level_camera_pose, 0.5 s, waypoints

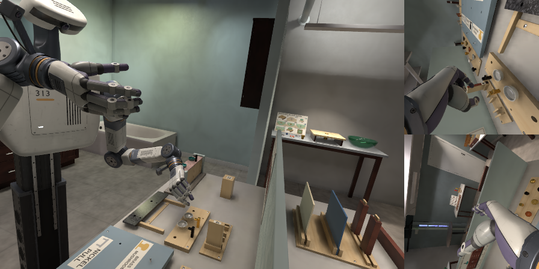R -147 14 439, 88 -12 46, 46 43 -78, 96, tips 15 -12 123, 21 106 124, 4 106 125, -13 107 122, -28 104 102. L -1 456 755, 73 64 -24, 31 0 95, 14, tips 15 -26 124, 15 -67 126, 6 -43 74, -10 -40 66, -22 -39 60. Base. Camera 579, 3 24 97, 99 -11 0
R463503360588488546546543422096t500500500i500500500m500500500r500500500l500500500 L500614439573564476531500595014t500500500i500500500m500500500r500500500l500500500 B500500500

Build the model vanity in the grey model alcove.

L502623422573564476531501595015t501500500m500500499
